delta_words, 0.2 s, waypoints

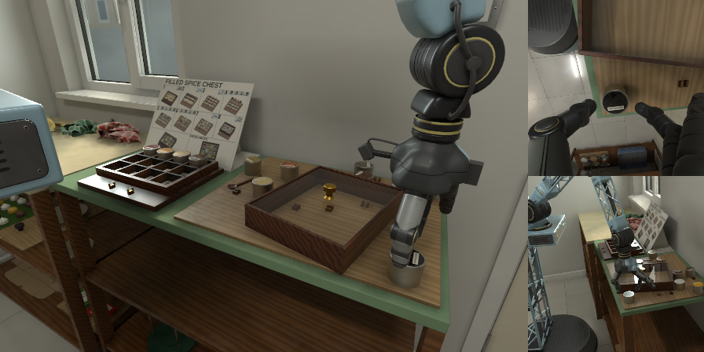R 243 293 416, 1 100 2, 61 -3 79, 66, tips 0 -46 176, 30 123 159, 0 43 178, -30 124 157. Base. Camera 381, 0 40 92, 100 0 0

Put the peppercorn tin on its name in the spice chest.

R right 2 down 19 near 1 tipaway 0 open 1t500500500i500503498m500499500r500500500
